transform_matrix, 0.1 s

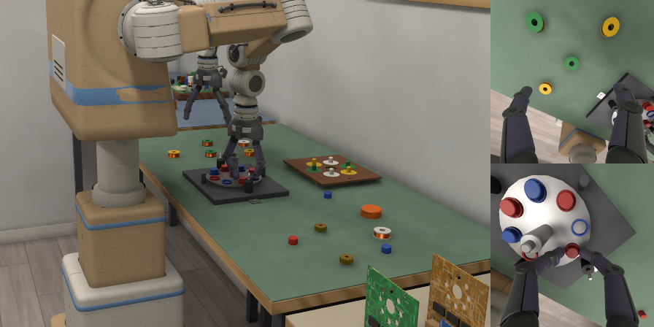R 306 -48 44, 0 0 -100, 64 -77 0, 23, tips 0 -20 146, 0 19 147. L 321 260 117, 0 0 -100, 57 -82 0, 126, tips 0 75 146, 0 -74 146. Base. Camera -310 -1436 543, 39 87 -30, 92 -40 3
right matrix: 0.767 0.641 -0.004 0.306 0.641 -0.767 0.002 -0.048 -0.002 -0.004 -1.000 0.044; gripper: 0.023; thumb: 0.000 -0.020 0.146; index: 0.000 0.019 0.147
left matrix: 0.822 0.570 0.001 0.321 0.570 -0.822 0.002 0.260 0.002 -0.001 -1.000 0.117; gripper: 0.126; thumb: 0.000 0.075 0.146; index: 0.000 -0.074 0.146
base: 0.000 0.000 0.000

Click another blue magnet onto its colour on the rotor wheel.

right matrix: 0.773 0.635 -0.005 0.310 0.635 -0.773 0.001 -0.051 -0.003 -0.004 -1.000 0.055; gripper: 0.027; thumb: 0.000 -0.023 0.146; index: 0.000 0.023 0.147
left matrix: 0.822 0.570 0.001 0.321 0.570 -0.822 0.002 0.259 0.002 -0.001 -1.000 0.117; thumb: 0.000 0.074 0.146; index: 0.000 -0.074 0.147
